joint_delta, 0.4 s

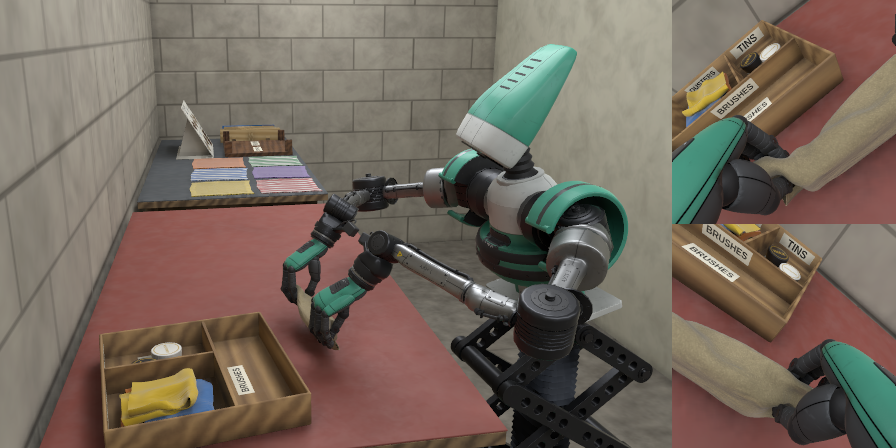R joints 87 49 -74 115 52 -73 62, 558 -99 56, -1 10 -99, 99 10 0, 1, tips 14 42 122, 22 58 125, 5 58 125, -13 52 122, -28 54 109. L joints 82 48 -69 116 50 -76 61, 552 95 55, -1 -10 -100, -99 10 0, 0, tips 15 -47 122, 21 -58 126, 4 -53 124, -12 -51 122, -27 -53 109. Torso joints 156. Base. Camera 887 1265 641, -27 -92 -28, -96 28 0

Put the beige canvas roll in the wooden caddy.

R501499500500500500500499t505524488i498484493m500492496r500500500l500500500 Lt504479489i500518493m500504498r500500500l500500500 B506517504
